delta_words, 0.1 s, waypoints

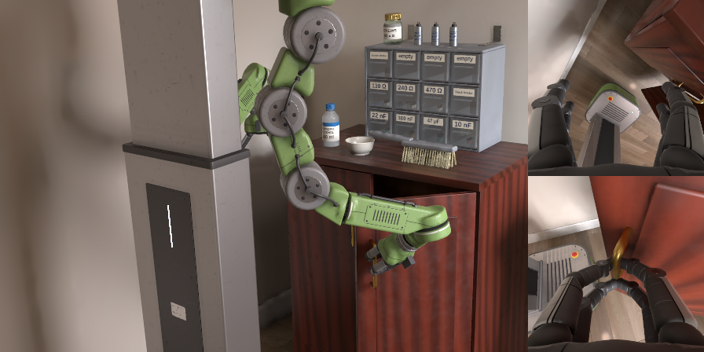R 246 729 1604, -39 66 64, 85 -1 53, 0, tips 19 -4 145, 18 4 145, -18 6 146, -18 -4 145. L -35 551 2006, 0 100 0, 99 0 -10, 126, tips 18 74 147, 18 -74 147, -18 -74 147, -18 74 147. Camera 1349, -2 29 96, 100 5 0

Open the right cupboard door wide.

R right 19 down 1 near 49 tipnear 1 ccw 5t500518489i500473482m500472483r500527483 L right 0
